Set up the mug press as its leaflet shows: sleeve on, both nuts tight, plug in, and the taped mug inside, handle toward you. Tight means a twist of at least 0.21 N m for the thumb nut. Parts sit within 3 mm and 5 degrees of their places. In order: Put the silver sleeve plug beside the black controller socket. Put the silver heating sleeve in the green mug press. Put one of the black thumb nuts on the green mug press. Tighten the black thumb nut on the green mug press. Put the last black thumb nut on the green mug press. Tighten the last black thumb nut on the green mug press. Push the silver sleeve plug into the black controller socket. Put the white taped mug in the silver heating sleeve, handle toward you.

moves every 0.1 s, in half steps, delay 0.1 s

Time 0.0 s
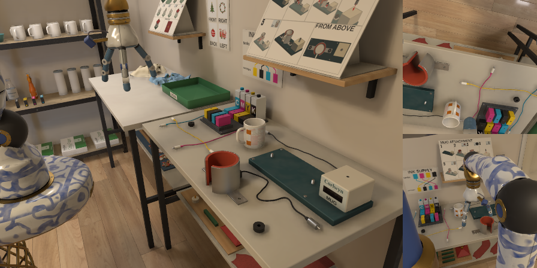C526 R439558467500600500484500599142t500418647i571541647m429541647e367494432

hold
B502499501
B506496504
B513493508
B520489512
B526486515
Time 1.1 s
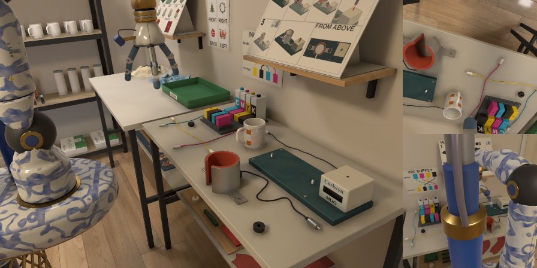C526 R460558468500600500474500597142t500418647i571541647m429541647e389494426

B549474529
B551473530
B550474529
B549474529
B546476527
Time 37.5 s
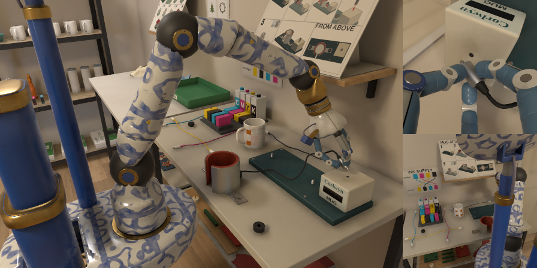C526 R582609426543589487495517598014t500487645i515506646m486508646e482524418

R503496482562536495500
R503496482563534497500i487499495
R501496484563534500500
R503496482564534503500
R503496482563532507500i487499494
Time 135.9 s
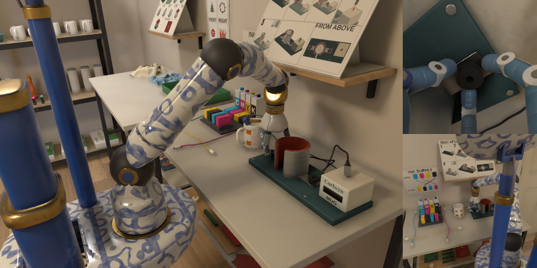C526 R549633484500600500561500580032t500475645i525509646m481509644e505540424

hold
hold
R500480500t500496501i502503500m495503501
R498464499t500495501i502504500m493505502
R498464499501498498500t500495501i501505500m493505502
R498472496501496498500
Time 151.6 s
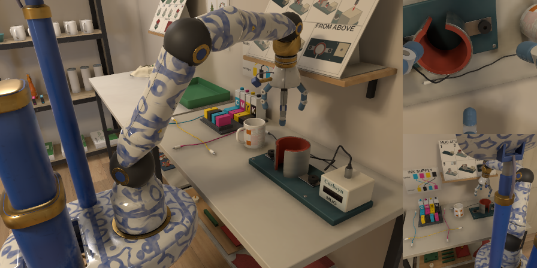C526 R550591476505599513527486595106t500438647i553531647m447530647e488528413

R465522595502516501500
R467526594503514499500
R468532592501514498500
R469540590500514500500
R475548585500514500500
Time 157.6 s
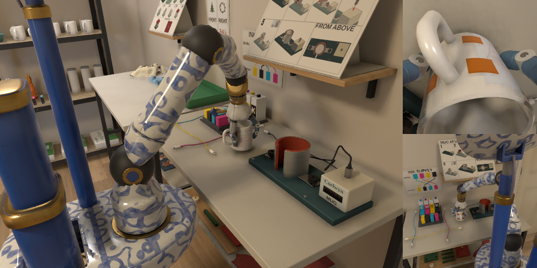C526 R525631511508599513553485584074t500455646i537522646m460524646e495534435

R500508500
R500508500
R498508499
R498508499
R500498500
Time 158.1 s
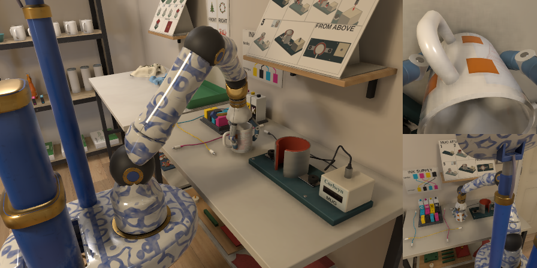C526 R525633511508599513553485584074t500455646i537522646m460524646e496534435

R500496500
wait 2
Ri461475479m544470477
hold
R500500500t500530491i467479485m537475484
Rt500512498i487492497m515490497
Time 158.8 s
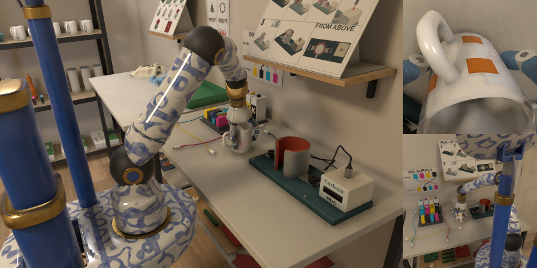C526 R525633512508599513553485584074t500455646i537522646m460524646e496535436

Rt500499500i500500501m500500501
Rt500499500i501501500m499501500
Rt500499500i501501500m499501500
Rt500499500i501501500m499501500
Rt500496500i504502500m496502500
Rt500489500i512506499m490505500
Rt500491500i510506499m492504500
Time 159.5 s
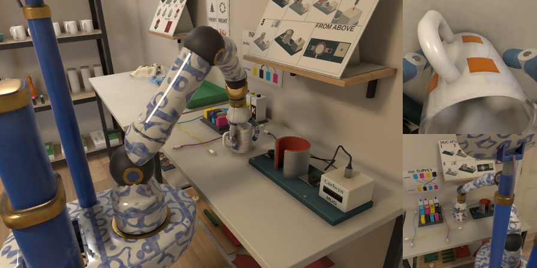C526 R525633512508599513553485584083t500450646i541524647m456527647e496535436

Ri507504500m496501500
hold
Rm501499500
hold
hold
hold
hold
R500498500
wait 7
R498486499
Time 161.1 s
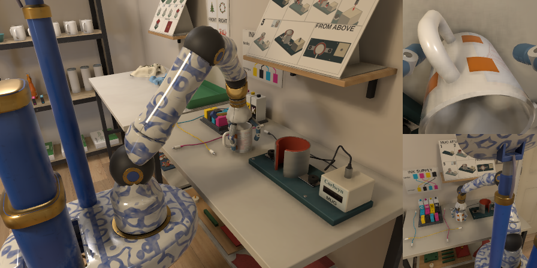C526 R525633512508599513553485584099t500442646i550529647m450529647e496535436

R498472499
R500462500
R502460501
R503458499
R501460498
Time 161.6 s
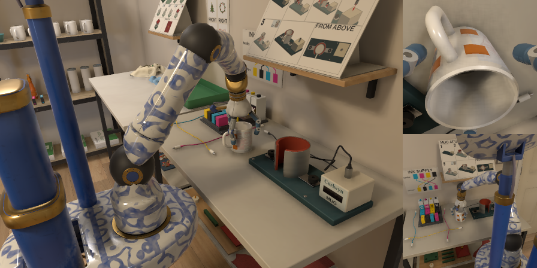C526 R525625511508599513553485584099t500442646i550529647m450529647e492532433

R500460500
R500462500497502501500t500503501i498499500m502499500
R500464500496508502500t500509501i493496500m507496500
R500470500495516507500t500512500i490494500m510494500
R501480498493526510500i490494500m510494500
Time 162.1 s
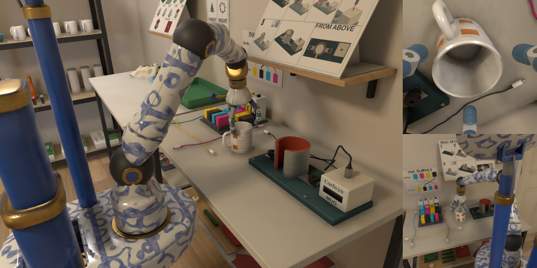C526 R525615511508599511556487582091t500447647i546527647m454527647e489530433

R503490499490534510500t500503500i496497500m504498500
R502494501490534508500
R501494503490532508500t500508499i490494498m510494498
R503496502493526507500t500502500i498499500m502499500
R503498502495518504500t500507499i491495499m509495499
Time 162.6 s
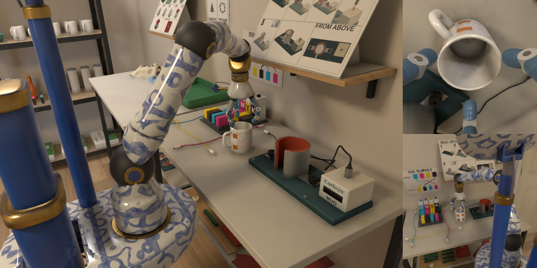C526 R525612511501600502578498563069t500457646i536521646m464521646e491533439

Rt500498501i503502501m497502501
R500498500500502500500t500499500
hold
Ri502501500
R500500500
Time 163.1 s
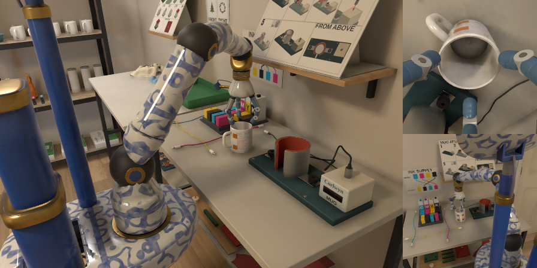C526 R526612511500600501581499558071t500457646i537522647m463522647e491533439

R500504500
R500510500
R499512502
R499512502
R500510500
R500510500
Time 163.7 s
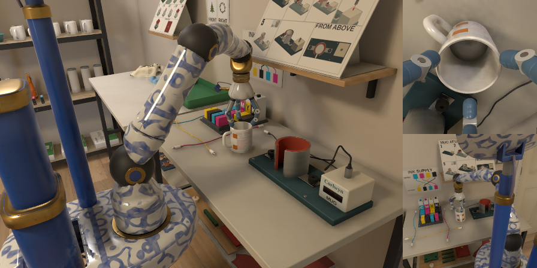C526 R526614512500600501581499558071t500457646i538522647m462522647e492533440

R500512500
R500512500e508506498
R500510500
R498510499
R500498500
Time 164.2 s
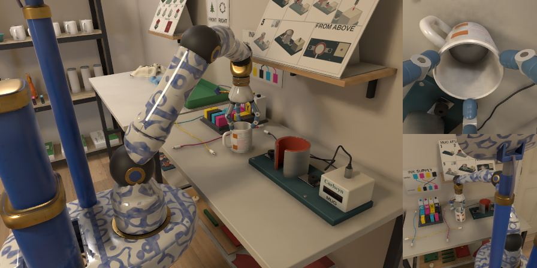C526 R526617512500600500581499558071t500456646i538522647m462522647e493534440

hold
Rm500499500
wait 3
Rt500504500i496498500m504498500
R500502500t500510500i491495500m509495500
Rt500504500i495497499m505497499
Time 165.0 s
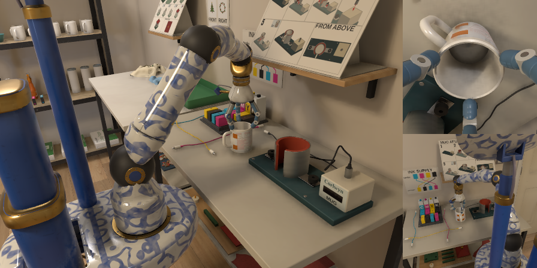C526 R526616512500600501581499558069t500458646i537521647m463522647e493534440

Rt500518495i477487492m524486492
Rt500529489i463478481m538478481
Rt500535484i456475473m544475474
R498504499
R498504499499500502500
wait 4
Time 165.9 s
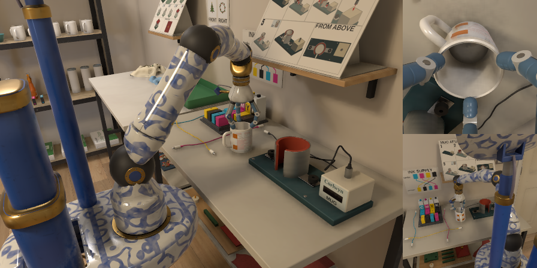C526 R526616512501600501581499558063t500462646i535520647m465521646e493534440

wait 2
R504482491
R510460478
R521436456501498498500
R530422436501496498500
R536420423501494498500
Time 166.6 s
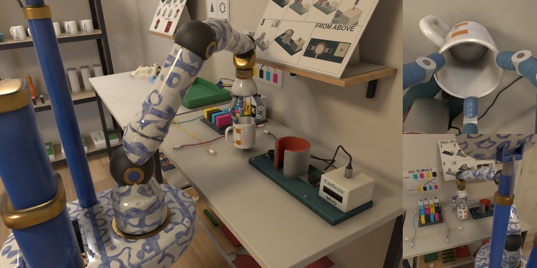C526 R529607505501600501581499559063t500462646i535520647m465521646e490531436

R540424421499494497500
R544430419499494497500
R548436417499494497500
R557448411499494497500
R563462410499494497500
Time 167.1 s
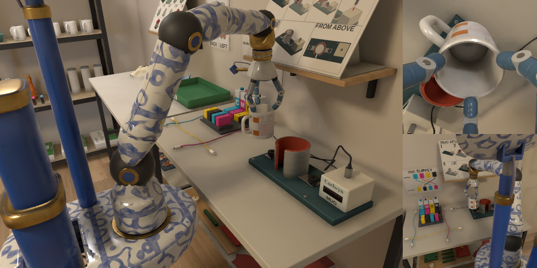C526 R540589484503600502577497563063t500462646i535520647m465521646e483525425

R568480413499494497500e516506467
R566494419499494497500
R555502436501494498500
R539506454
R520504478
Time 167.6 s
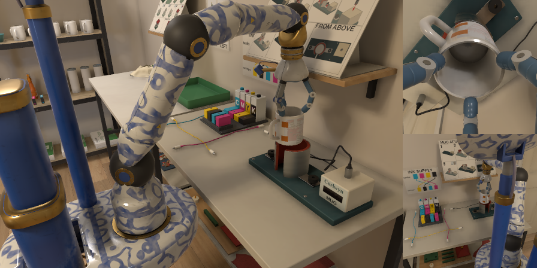C526 R557586464504600503573495568063t500462646i535520647m465521646e486527417

R506500492498500499500
hold
hold
R499506504499502497500
R498514506499504497500
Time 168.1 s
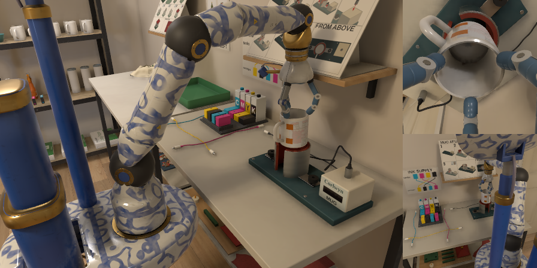C526 R558587462505600503573495568063t500462646i535520647m465521646e488527416

R498518506
R501520503
R502530501499500502500
R502538501
R503542502501500503500
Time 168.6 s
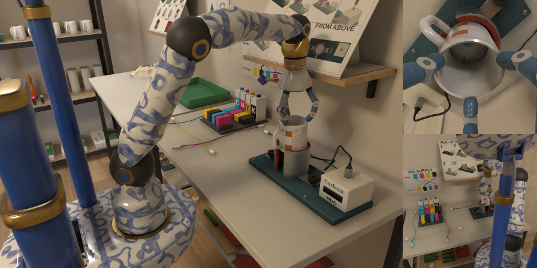C526 R558594463505600502574495567063t500462646i535520647m465521646e488527417

R502544501499500504500
R502544501
R502544501498500503500
R502540501
R502534501
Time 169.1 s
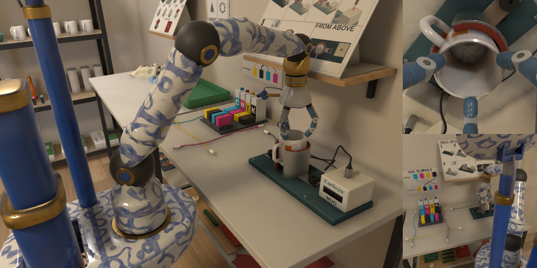C526 R559606464502600501574498567063t500462646i535520647m465521646e492530417

R500518500
hold
hold
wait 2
R501500498499502502500
R502504497
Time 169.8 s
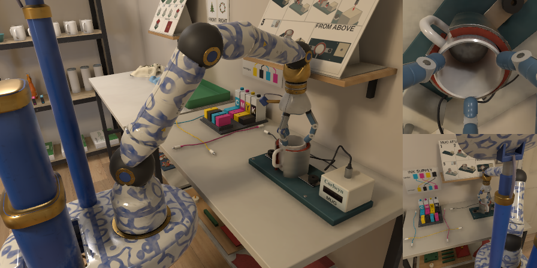C526 R559610464502600501574498567063t500462646i535520647m465521646e494531417

R501506498
R500506500
R500506500
R500498500
hold
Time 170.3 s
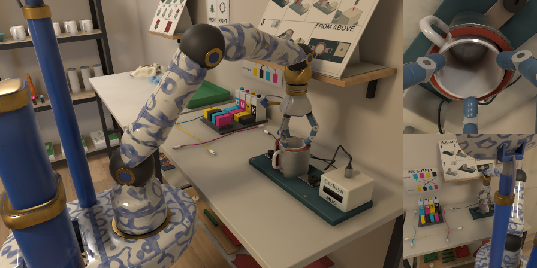C526 R560611463502600500575499566063t500462646i535520647m465521647e495531417

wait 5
R500500500t500530488i460477478m539476479
R500502500t500515496i478487492m522486492
Rt500497500i498499499m501498499
Rt500492501i505503500m495502500
Rt500490501i506504500m494503500
Rt500490501i508505500m494504500
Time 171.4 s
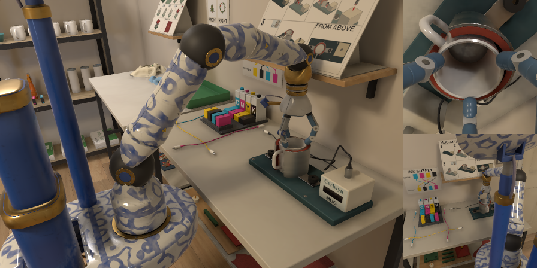C526 R560611464502600500575499566064t500461646i534520646m464520646e495532417

Rt500492500i504502500m497502500
R500498500t500498500i501500500
R500494500t500502500i499499500m501499500
R498492499
R497478498
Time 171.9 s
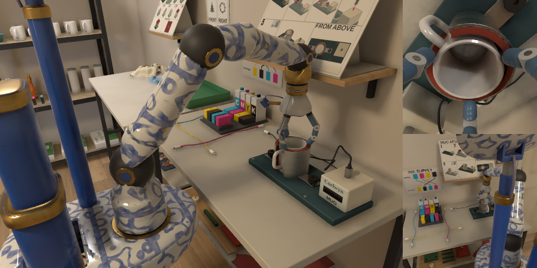C526 R560611464502600500575499566078t500452647i541523647m460523646e494531417

R491464496
R467460484t500501500
R441466469
R424472459
R418476457
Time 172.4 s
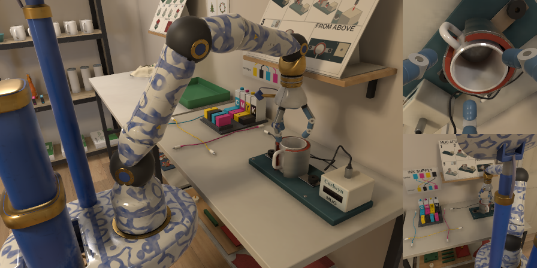C526 R553604460502600500575498566076t500454647i540523647m460523646e485526416

R416478456
R413478457
R419480458
R429482463
R443486470
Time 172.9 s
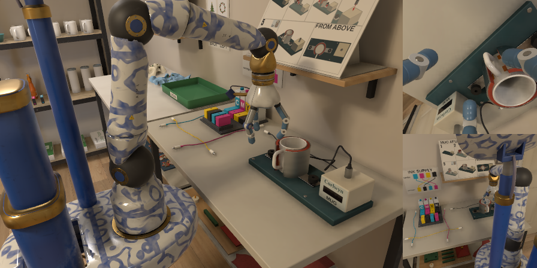C526 R529598448502600501575498566076t500454647i540523647m460523646e451517422

R459490479
R479494488
hold
R500500500
hold
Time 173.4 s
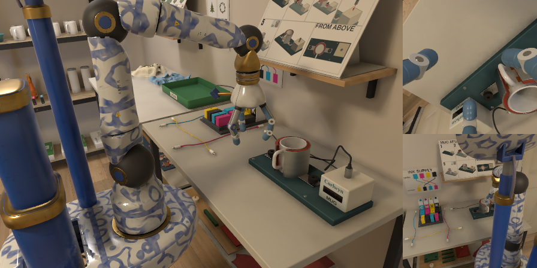C526 R522596444502600501575498566076t500454647i540523647m460523646e444517425

hold
hold
hold
hold
hold
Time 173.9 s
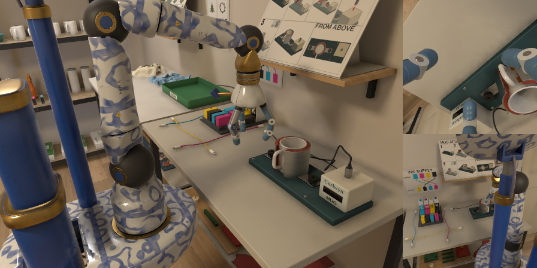C526 R522596444501600500575499566076t500454647i540523647m460523646e444517425

hold
hold
hold
hold
hold
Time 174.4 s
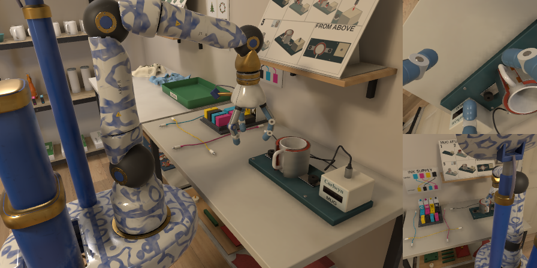C526 R522596444501600500575499566076t500454647i540523647m460523646e445517425

done
